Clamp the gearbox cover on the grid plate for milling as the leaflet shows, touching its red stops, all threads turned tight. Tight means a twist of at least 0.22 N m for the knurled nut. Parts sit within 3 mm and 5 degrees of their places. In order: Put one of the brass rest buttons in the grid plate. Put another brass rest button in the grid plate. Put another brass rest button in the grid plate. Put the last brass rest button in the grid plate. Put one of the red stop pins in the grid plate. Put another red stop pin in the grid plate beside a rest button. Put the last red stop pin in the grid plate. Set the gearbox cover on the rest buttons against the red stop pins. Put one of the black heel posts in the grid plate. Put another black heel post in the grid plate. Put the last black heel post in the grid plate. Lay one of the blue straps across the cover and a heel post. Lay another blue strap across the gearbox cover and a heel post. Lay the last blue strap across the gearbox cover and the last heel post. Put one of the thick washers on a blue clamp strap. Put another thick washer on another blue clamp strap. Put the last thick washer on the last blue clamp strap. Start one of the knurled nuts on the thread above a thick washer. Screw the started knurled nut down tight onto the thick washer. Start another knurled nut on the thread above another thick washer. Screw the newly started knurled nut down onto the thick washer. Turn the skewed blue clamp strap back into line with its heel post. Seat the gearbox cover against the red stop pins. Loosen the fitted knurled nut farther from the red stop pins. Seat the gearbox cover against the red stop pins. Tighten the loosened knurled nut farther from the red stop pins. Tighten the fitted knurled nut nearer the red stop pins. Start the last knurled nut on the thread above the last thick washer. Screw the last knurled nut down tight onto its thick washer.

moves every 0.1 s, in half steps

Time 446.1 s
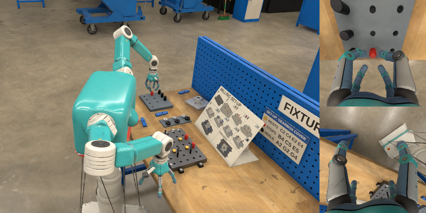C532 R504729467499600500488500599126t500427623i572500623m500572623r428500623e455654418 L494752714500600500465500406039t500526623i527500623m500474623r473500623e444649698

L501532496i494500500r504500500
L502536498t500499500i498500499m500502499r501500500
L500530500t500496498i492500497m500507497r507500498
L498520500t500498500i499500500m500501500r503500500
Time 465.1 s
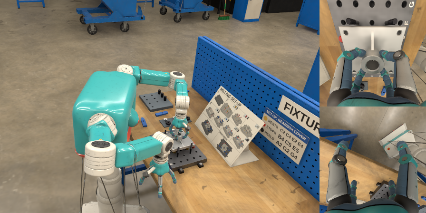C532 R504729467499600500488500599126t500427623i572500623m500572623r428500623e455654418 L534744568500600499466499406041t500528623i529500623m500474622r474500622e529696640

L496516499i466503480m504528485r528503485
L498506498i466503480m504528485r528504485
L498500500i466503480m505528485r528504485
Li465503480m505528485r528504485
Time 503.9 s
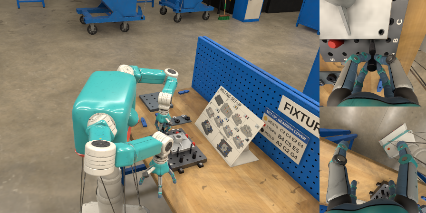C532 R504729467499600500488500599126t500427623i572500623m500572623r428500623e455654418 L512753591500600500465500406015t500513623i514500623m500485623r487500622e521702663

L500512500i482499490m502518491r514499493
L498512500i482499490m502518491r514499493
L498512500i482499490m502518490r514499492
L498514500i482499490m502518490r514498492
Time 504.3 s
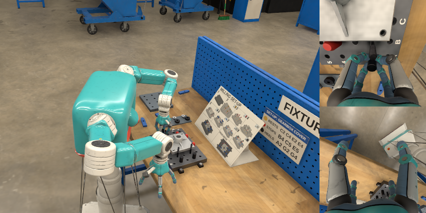C532 R504729467499600500488500599126t500427623i572500623m500572623r428500623e455654418 L512757592500600500465500406015t500513623i514500623m500485623r486500623e520704663

L498516500i482498490m502518490r514498492
L500510500i482498490m502518490r514498492
L500502500i481498490m502518491r514498493
Li482498490m502518491r514498493
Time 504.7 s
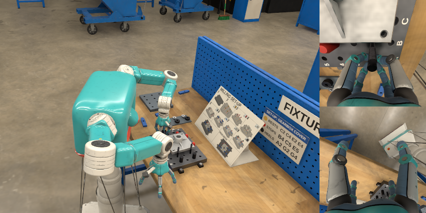C532 R504729467499600500488500599126t500427623i572500623m500572623r428500623e455654418 L512759591500600500465500406015t500513623i514500623m500485623r486500623e520705663

Li482498490m502518491r514498493
Li482498490m502518490r514498492
Lt500494497i490499495m501510495r507499496
Lt500501500i499500500m500501500r501500500
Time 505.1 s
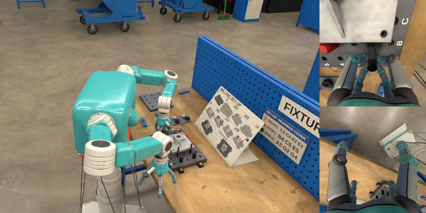C532 R504729467499600500488500599126t500427623i572500623m500572623r428500623e455654418 L512759591500600500465500406015t500513623i514500623m500485623r486500623e520705663

L500498500t500502500i501500500m500499500r499500500
Lt500503500i503500500m500497500r498500500
Lt500503500i504500500m500496500r497500500
Lt500508500i508500500m500492500r492500500
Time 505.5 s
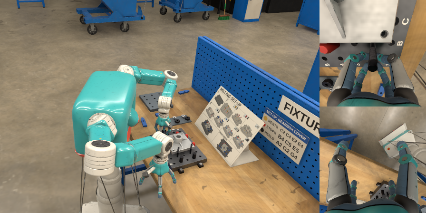C532 R504729467499600500488500599126t500427623i572500623m500572623r428500623e455654418 L512759591500600500465500406022t500517624i518500624m500482624r483500623e520705663

L498496500t500515500i515500500m500485500r482500500
L498494500t500521500i520500500m500480500r478500500
L498482500r483500500
L498466500m500490499
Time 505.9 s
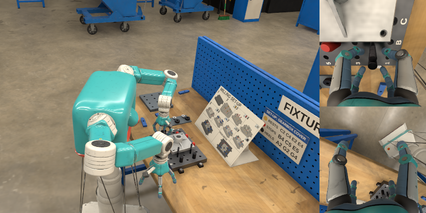C532 R504729467499600500488500599126t500427623i572500623m500572623r428500623e455654418 L512756592500600500465500406060t500537624i536500624m500464624r463500623e520704663

L501452506t500503499i505500499
L505446513r499500500
L517450537
L531462573502498500500
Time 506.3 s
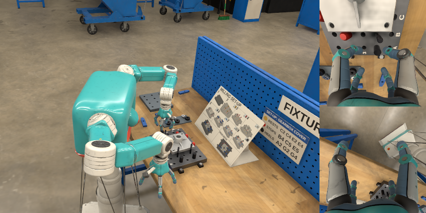C532 R504729467499600500488500599126t500427623i572500623m500572623r428500623e455654418 L515746597500600500465500406064t500538623i539500623m500461623r461500623e520697667

L538476602
L536488619500498500500
L525496628500496500500
L512502631500496500500
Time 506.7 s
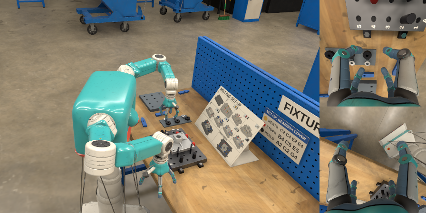C532 R504729467499600500488500599126t500427623i572500623m500572623r428500623e455654418 L522744623500600500468500405064t500538623i539500623m500461623r461500623e502689689

L493508631
L474518629500498500500
L464530619500496500500
L459544606502496500500
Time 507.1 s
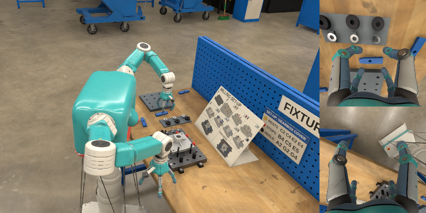C532 R504729467499600500488500599126t500427623i572500623m500572623r428500623e455654418 L517749647500600500469499405064t500538623i539500623m500461623r461500623e476677703

L465550578
L480546546
L490532521
hold
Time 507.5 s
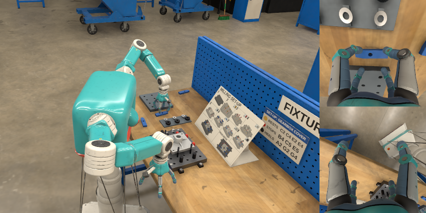C532 R504729467499600500488500599126t500427623i572500623m500572623r428500623e455654418 L512758658500600500470500405064t500538623i539500623m500461623r461500623e467673705

L498502500
hold
hold
L500506498t500495500i495500500m500505500r505500500
L502516498500498500500
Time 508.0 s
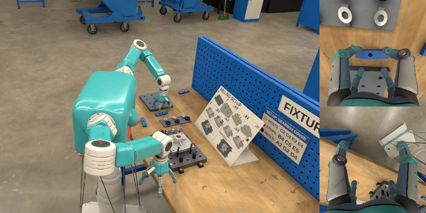C532 R504729467499600500488500599126t500427623i572500623m500572623r428500623e455654418 L512759658500600500470500405063t500538623i538500623m500462623r462500623e468673705

L502526498r505500500
L500528498t500499500i499500500m500501500r501500500
L498524500t500495499i492500498m500507498r508500498
L498516500t500498500i498500500m500502500r502500500
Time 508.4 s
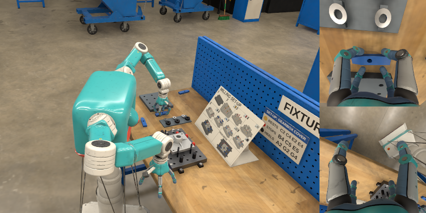C532 R504729467499600500488500599126t500427623i572500623m500572623r428500623e455654418 L512765658500600500471500404054t500533623i534500623m500466623r466500623e470678705

Lt500496499i494500499m500506499r507500498
Lt500501501i501500501m500498501r499500501
L500498500m500499501
Lr497500501
Lt500496500i497500500m500503500r503500500
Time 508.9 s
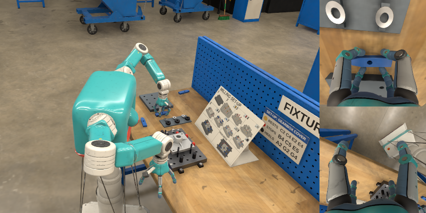C532 R504729467499600500488500599126t500427623i572500623m500572623r428500623e455654418 L512767658500600500471500404051t500532623i531500623m500468623r469500623e470679705

Lt500495500i495500500m500505500r505500500
Lt500495500
Lt500495500i496500500m500505500r505500500
Lt500495500i496500500m500505500r505500500
Lt500495500i495500500m500505500r500500499
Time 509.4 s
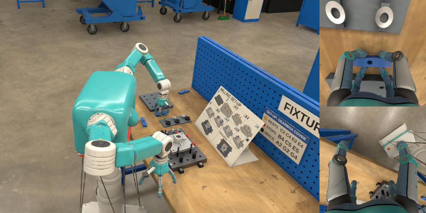C532 R504729467499600500488500599126t500427623i572500623m500572623r428500623e455654418 L512766658500600500471500404038t500525624i526500623m500474624r473500623e470679705

Lt500498499i499500499m500502499r502500499
Lt500492497i490500496m500511496r512500496
Lt500486493i481500491m500520491r522500491
Lt500482492i476500489m500525488r526500488
Lm500523489
Lt500484492
hold
Li479500490
hold
L498494498
L500476498
